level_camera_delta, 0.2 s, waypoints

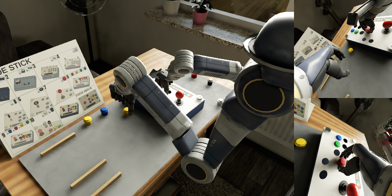R 76 636 842, 0 100 0, -40 0 92, 24, tips 15 26 124, 24 65 125, 6 65 125, -10 43 56, -22 42 51. L -55 553 653, 1 100 0, 30 0 -95, 45, tips 15 -17 125, 24 -77 125, 6 -77 125, -10 -40 66, -22 -39 59. Base. Camera 715, 1 62 78, 100 -2 0

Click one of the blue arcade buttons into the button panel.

R500499500500500500505t500497500i500503500m500503500r500500500l500500501 L500500500500500500499t500500500i500500500m500500500r500500499l500500500 B500500500
